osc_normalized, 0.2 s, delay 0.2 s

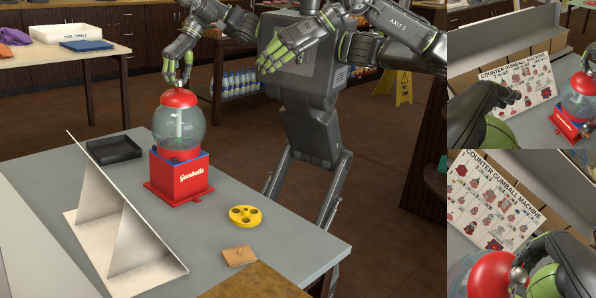R 434 -200 374, -1 1 -100, 98 -18 -1, 16, tips 16 32 124, 24 63 125, 5 62 125, -9 40 59, -21 39 53. L 416 126 489, -22 -46 -86, -90 43 0, 96, tips 15 12 123, 21 -106 124, 4 -106 125, -13 -107 122, -28 -104 102. Base. Camera 1319 617 722, -73 -53 -43, -60 80 5

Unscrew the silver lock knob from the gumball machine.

[0.006, 0.000, 0.002, 0.013, -0.022, 0.516, 0.97, 0.000, 0.000, 0.000, 0.000, 0.000, 0.000, 0.000, 0.000, 0.000, -0.006, 0.004, -0.002, 0.000, 0.000, 0.000, 0.000, 0.000, 0.000, 0.000, 0.000, 0.000, -1.00, 0.000, 0.000, 0.000, 0.000, 0.000, 0.000, 0.000, 0.000, 0.000, 0.000, 0.000, 0.000, 0.000, 0.000, 0.000, 0.000, 0.000, 0.000]
